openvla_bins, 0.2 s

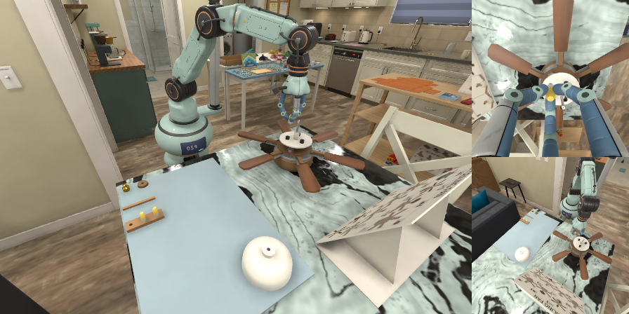R 204 -147 777, 0 83 56, 0 -56 83, 10, tips 0 -12 146, 11 6 146, -13 7 146. Base. Camera 574, 0 -82 -57

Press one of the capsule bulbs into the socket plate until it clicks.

162 115 143 128 108 113 0 128 128 128 128 128 128 128 128 128 128 128 128
